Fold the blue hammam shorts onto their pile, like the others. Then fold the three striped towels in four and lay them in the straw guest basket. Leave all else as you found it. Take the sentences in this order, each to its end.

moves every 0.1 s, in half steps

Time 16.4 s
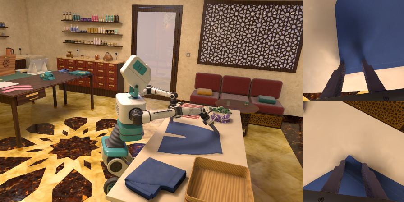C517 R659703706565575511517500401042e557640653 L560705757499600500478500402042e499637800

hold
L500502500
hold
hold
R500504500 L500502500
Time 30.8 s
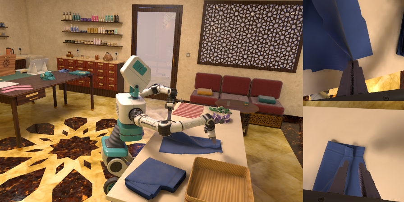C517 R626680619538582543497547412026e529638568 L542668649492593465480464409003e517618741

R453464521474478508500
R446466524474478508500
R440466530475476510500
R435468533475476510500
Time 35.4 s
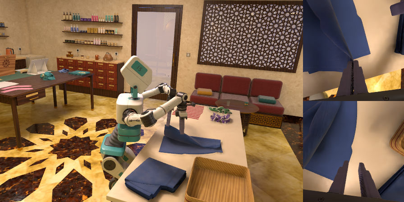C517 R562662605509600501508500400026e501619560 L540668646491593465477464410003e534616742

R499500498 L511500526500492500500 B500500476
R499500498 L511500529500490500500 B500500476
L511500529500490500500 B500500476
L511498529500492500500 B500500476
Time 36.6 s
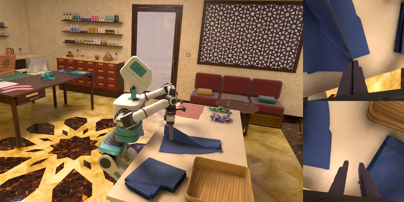C517 R541662582509600499486500401026e471620552 L540668645490593465476464410003e547615743

L512500531500492500500 B500500476
L511500529500492500500 B500500476
L511500529500490500500 B500500476
L511500529500490500500 B500500476
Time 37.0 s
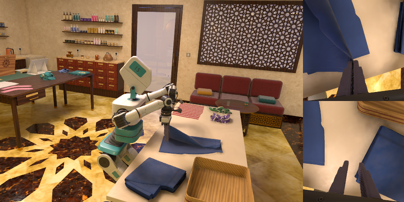C517 R533662576509600499478500402026e462620551 L540668645490593465476464410003e551615743

R501500502 L512500531500490500500 B500500477
L512500531503490500500 B500500477
R501500502 L512500528503492500500 B500500478
R503500500 L511500526500492500500 B500500478
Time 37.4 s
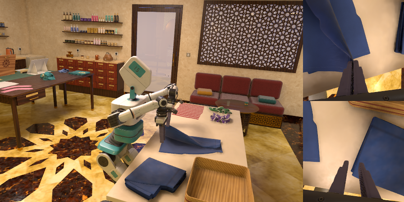C517 R526662571508600498471500404026e453620550 L540668645490593466476465410003e555616742

L511500526500492500500e494496533 B500500479
L511500526500492500500 B500500479
R501500502 L510498525500492500500 B500500480
L508500526500492500500 B500500481
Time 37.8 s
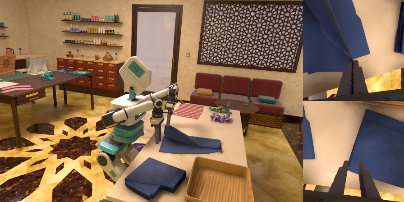C517 R519662566508600497465500406026e444619551 L540668645490593466476464410003e558615742

R504500502 L510500525500492500500 B500500481
L510500525500492500500 B500500482
R503500500500498500500 L509498523500492500500 B500500483
L508498521500492500500 B500500484
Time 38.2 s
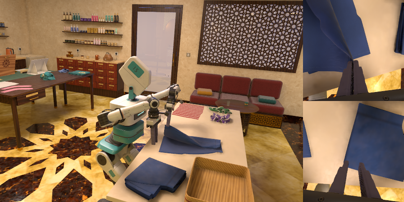C517 R513662563508600497461500408026e438619552 L540668645490593465477464410003e561616742

R502500503 L508500521500494500500 B500500484
R504500502 L509500520500494500500 B500500485
R504500502 L508500519500494500500 B500500486
R504500502 L507500517500494500500 B500500487
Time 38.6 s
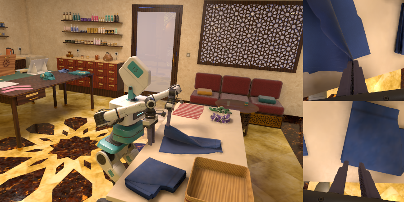C517 R508662561508600497457500410026e432619552 L540668646491593465477464410003e563617742

R504500502500498500500 L505500518500494500500 B500500488
L505500518500494500500 B500500489
R504500502 L506500515500496500500 B500500490
R504500502 L506500513500496500500 B500500491
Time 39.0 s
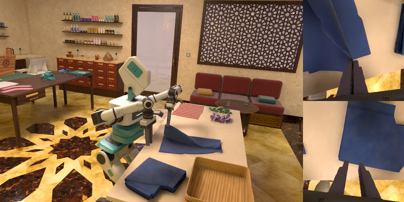C517 R505662559508600496455500411026e429619553 L541668646491593465477464410003e564618742

R504500502 L504500512500496500500 B500500492
R504500502500498500500 L504500512 B500500493
L504498509500498500500 B500500494
R504500502 L503500508500496500500 B500500495
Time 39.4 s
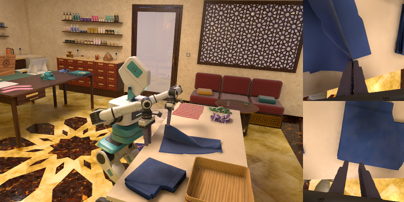C517 R503662559508600496453500412026e426619554 L541668647491593465478464410003e565618742

R504500502 L503500508 B500500497
R504500502 L502500506500498500500 B500500498
R506500501498498501500 L502500506
B500500499
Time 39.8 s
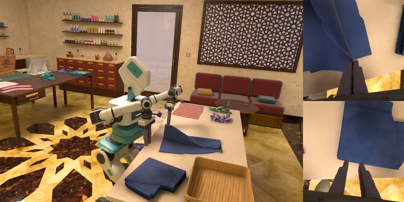C517 R503662559508600496453500412026e427618554 L541668647491593465479464409003e566618743

R503500500
L500498500e497492502
R501500502 L501498502500498500500
R501500502
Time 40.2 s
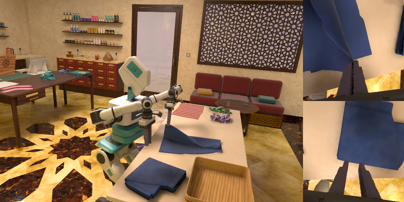C517 R503662559507600496453500411026e427618554 L541668648492593465479464409003e565617743

hold
L500500500
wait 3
L500500500502500499500
L499500498504500499500
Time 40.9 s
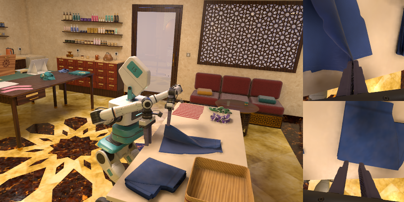C517 R503662559507600496453500411026e427618554 L541668648492593465479465409003e565617743

L499500496509500499500
L498502494510500498500
L498506490517500496500
L496508488519500496500
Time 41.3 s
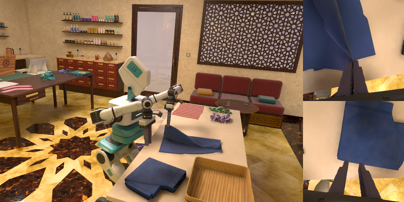C517 R503662559507600496453499411026e427618554 L541669646494597476478475406003e565614736

L497510485521500495500
L496512483523500494500
L493514483523500494500
L492518481521500495500
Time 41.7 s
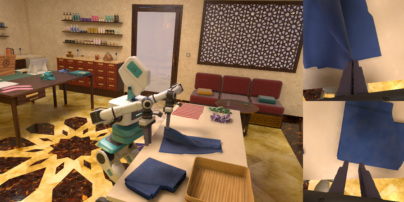C517 R503662559507600496453499412026e427618554 L540672643498600493478492403003e563610721

L493518480521500495500
L494518477523500494500
L494520477523500494500
L491522477521500495500
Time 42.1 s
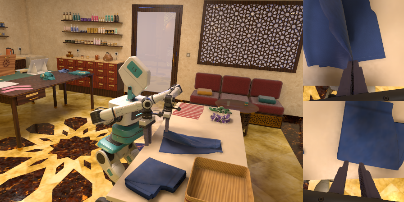C517 R503662559507600496453499412026e427618554 L538676638502599510478510403003e559609705

L491524477521500495500
L490526473521500495500
L490534468521500495500e463512423
L487540465518500495500
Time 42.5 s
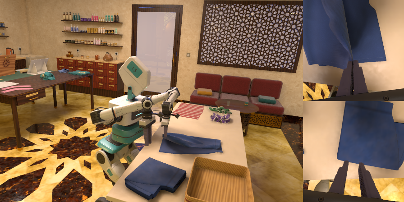C517 R503662559507600496453499412026e427618554 L536683632505596526479527406003e552611689

L487544465518500495500
L489548466518500495500
L490550473515500497500
L493548480510500498500
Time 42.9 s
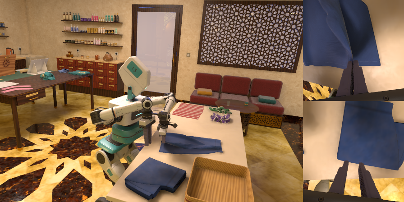C517 R503662559507600496453499412026e427618554 L533692626508592537480538410003e544620673

L497542485506500498500
L498536490503500498500
L498524494502500499500
L498514497
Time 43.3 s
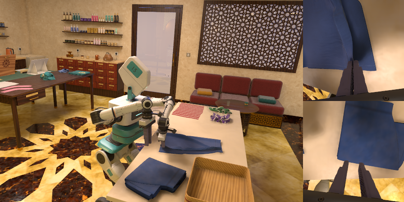C517 R503662559507600496453500411026e427618554 L533700623509591541481542411003e541626668

L499506498
L500502500
hold
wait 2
L490502497498500501500
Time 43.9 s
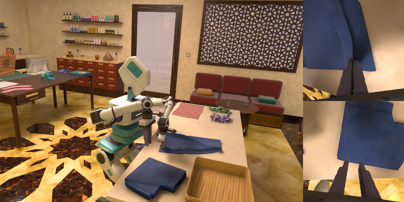C517 R503662559507600496453500411026e427618554 L532700623509591541481542411003e541626668

L483504493494500502500
L485502493
hold
hold
hold
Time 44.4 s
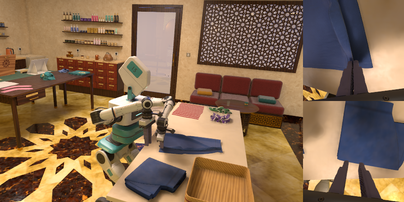C517 R503662559507600496453500411026e427618554 L530701622508592538480539410003e541626669

hold
L500500500500500500525
hold
hold
hold
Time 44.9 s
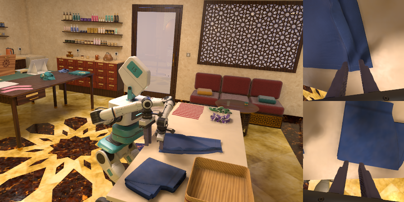C517 R503662559507600496453500411026e427618554 L530701622508592538480539410028e541626669

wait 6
L499502498498500501500
L500502493496500501500
L498502487491500501500
L496500481487500502500e506490508
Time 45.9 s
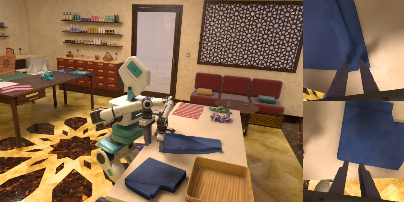C517 R503662559507600496453500411026e427618554 L530701621508593535480536409028e542626669

L497500475483500504500e508488511
L496502471482500505500
L495502469481500504500
L493500466481500504500
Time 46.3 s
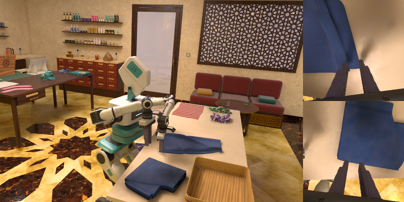C517 R503662559507600496453500411026e427618554 L529702614504598521479521405028e544624671

L493498463481500504500
L495496462482500503500
L496492471485500503500
L501488480485500503500
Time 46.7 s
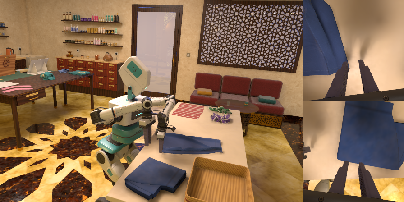C517 R503662559507600496453500411026e427618554 L528700607502600509478509403028e545624673

L506480488490500502500
L508468494494500502500
L508456497496500501500
L508448497496500501500e498474511
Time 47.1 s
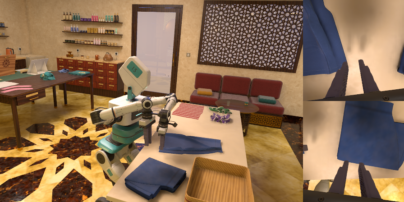C517 R503662559507600496453500411026e427618554 L529692605501600503478503402028e547621676

L506446498496500501500e498472514
L506450501496500501500e499474513
L506462501
L503476500498500501500
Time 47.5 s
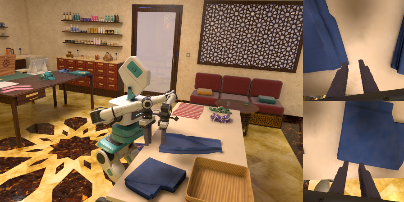C517 R503662559507600496453500411026e427617554 L530683605500600500478500402028e547616678

L500490500
hold
hold
R504500502500502500540 L503498505500502500518
R510500503501504502540 L507496510500504500500
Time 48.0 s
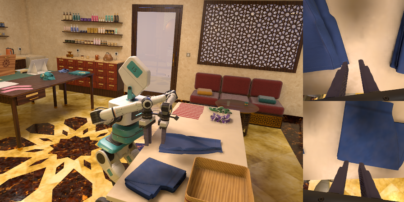C517 R503662559507600496453500412026e427617554 L530682605500600500478500402028e547615679

R517502507503506500540 L514492520500510500500
R527504510503510500540 L520490528500514500500
R538504515504514502540 L528488539500518500500
R545506519507518503540 L535486549500524500500
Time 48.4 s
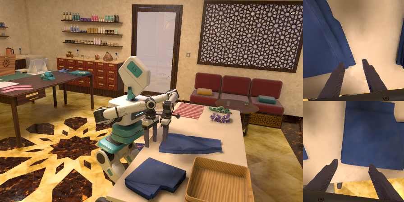C517 R509663561506600498447501416090e433616555 L535680611500600500468500405046e551614685

R553508524508522501538 L542484559500528500500e532490559
R558508527508524501500 L543484565500532500500
R561510531507526503500 L546486568503534500500
R563512534510526503500 L546488568503536500500
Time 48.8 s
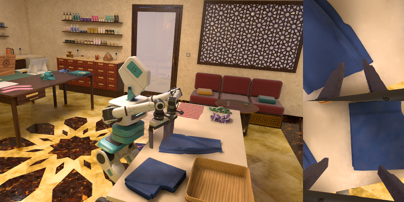C517 R521664567504600503432505427128e446614558 L544676625500600500447500415046e559614699

R560514536510526503500e557492521 L545490567500536500500
R555514540508526501500e552492522 L546494565500536500500
R553512544508528501500 L545496564502536499500
R550514546510528503500 L543498560503536500500
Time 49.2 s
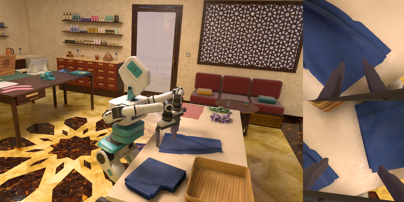C517 R534667575502600509418507443128e458613562 L555675639500600499426500433046e565616714

R545514549508526501500 L542498559503536500500e512510558
R541514554508526501500 L542500559500534500500e509510557
R539516558507524503500 L540504557500534500500e508514553
R540516560508524504500 L542510553502536499500
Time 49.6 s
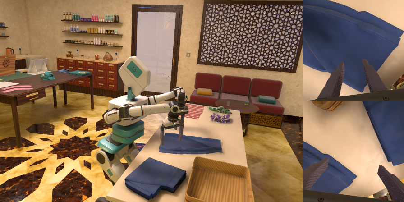C517 R543671587503599515409508460128e468613567 L564675652500600499411499455046e568619726

R541518564508524504500 L545514549502536499500
R540518567507524503500 L545516547500536500500
R541518569507524503500e537500532 L547520545500536500500
R540520570508524504500 L549524541502536499500
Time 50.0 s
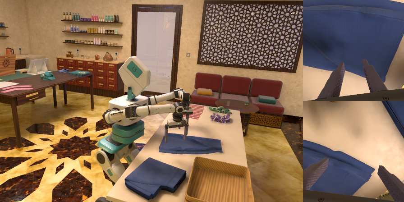C517 R553675601503598520403507478128e477614574 L574678662500600499402500481046e569625736

R540522567508524504500 L548528540502536499500
R538522568507524503500 L548532537500536500500
R538524568507524503500 L548534537500536500500
R536526565507524503500 L546534534500534500500
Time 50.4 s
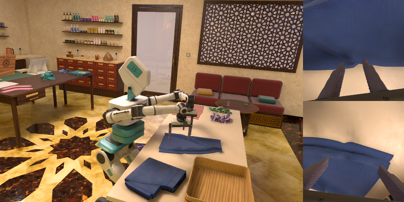C517 R560679614503597524400505495128e486617581 L583684669499600500400499505046e570630743

R532528563508524504500 L533528523500526500500e498512518
R530530560508526504500 L519518513500516497500e499502508
R527532552507524503500 L509506506500506497500
R522534545507522503500
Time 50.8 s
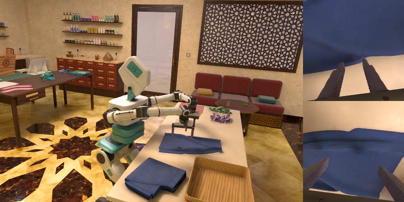C517 R568686629505596528401501516128e493621588 L590690674500600500402500522046e569632746

R515536538
R509538530502504499500
R506536523
R503530518
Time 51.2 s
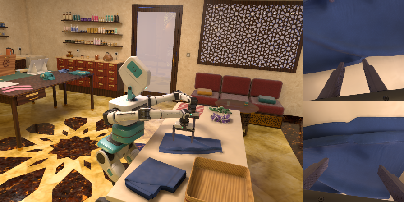C517 R571694636506595530402500522128e496625591 L590689674500600500402500521046e569632746

R501522512e503504505
R501512504e501498504
R501504502
hold
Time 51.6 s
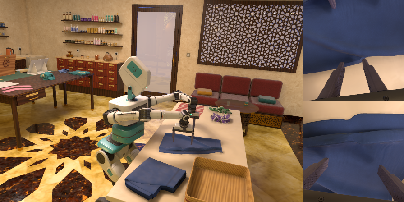C517 R571697638507595530402500522128e496625592 L590689674500600500402500521046e569632746

hold
R500506500
R500512500
R500516500
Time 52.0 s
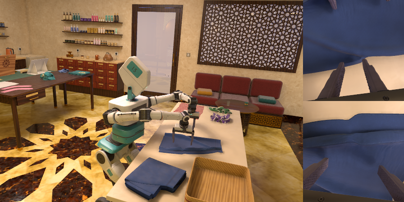C517 R571699638507595530402500522128e496626592 L590689674500600500402500521046e569632746

R500518500
R500520500
R500520500
R500518500
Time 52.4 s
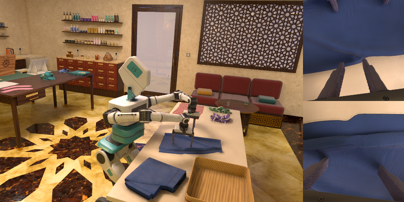C517 R571703638507595530402500522128e497628591 L590689674500600500402500521046e569632746

R500514500
R500508500
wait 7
R500502500
R500504500
hold
R500504497
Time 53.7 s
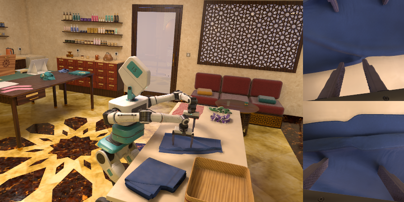C517 R571705638507595530402500522128e497629591 L590689674500600500402500521046e569632746

hold
R499504496
R498504494
R499504491
R498504490
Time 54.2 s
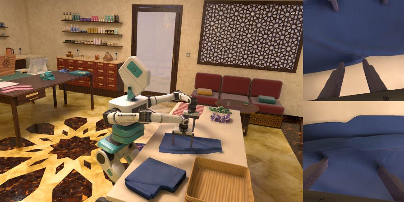C517 R571705637507595530402500522128e497629590 L590689674500600500402500521046e569632746

R498504490
R498504487
R497504485
R497504485
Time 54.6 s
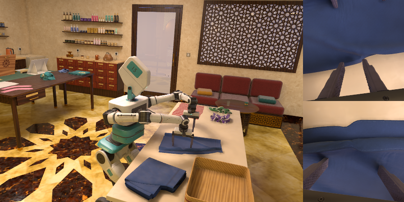C517 R570705635507595530402500522128e496629589 L590689674500600500402500521046e569632746

R497504485
R496504483
R496504481
R495504479
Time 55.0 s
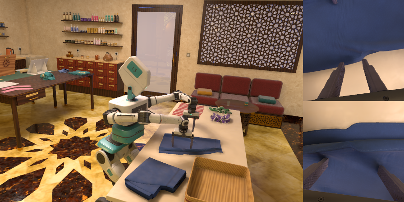C517 R570705632507595530402500522128e495629587 L590689674500600500402500521046e569632746

R495504479
R496504481
R497504482
R498504487
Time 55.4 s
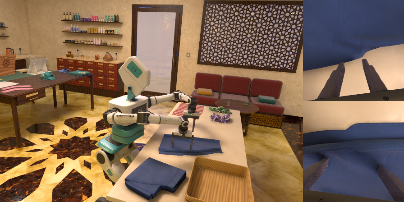C517 R569705629507595530402500522128e494629585 L590689674500600500402500521046e569632746

R499504491
R498504494
hold
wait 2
R499500496
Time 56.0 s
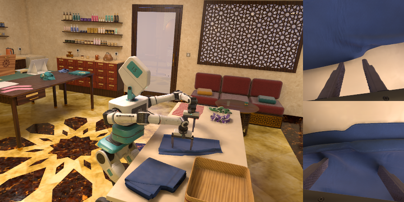C517 R569705628507595530402500522128e493629585 L590689674500600500402500521046e569632746

R498498494
R498496494
R498496494
R499498491
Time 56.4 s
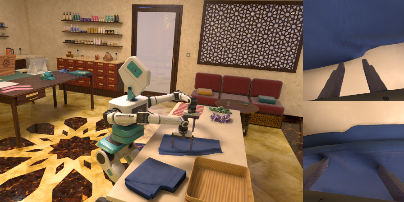C517 R568704627507595530402500522128e493629584 L590689674500600500402500521046e569632746

R498498490
R498500487
R498500487
R497500485
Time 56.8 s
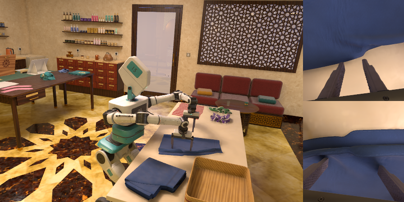C517 R568704624507595530402500522128e492629583 L590689674500600500402500521046e569632746

R496500481
R497500478
R495500476
R494500475
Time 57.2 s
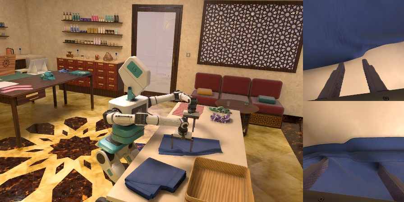C517 R567704620507595530402500522128e490629580 L590689674500600500402500521046e569632746

R494500475
R494500477
R496500483
R498502490
